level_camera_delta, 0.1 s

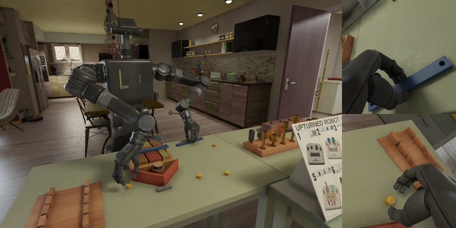R -168 421 617, -1 100 0, -73 0 -69, 35, tips 15 22 124, 24 72 125, 7 72 125, -10 40 66, -21 39 60. L 113 447 1041, 0 100 0, -57 0 82, 18, tips 15 -27 125, 24 -60 126, 6 -61 125, -10 -40 64, -21 -40 58. Base. Camera 462, 0 26 97, 100 1 0

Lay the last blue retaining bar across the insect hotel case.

R500500500500500500501t500501500i500500500m500500500r500500500l500500500 L500501500500500500485t502480494i498511497m500507497r500500497l501501498 B500500500
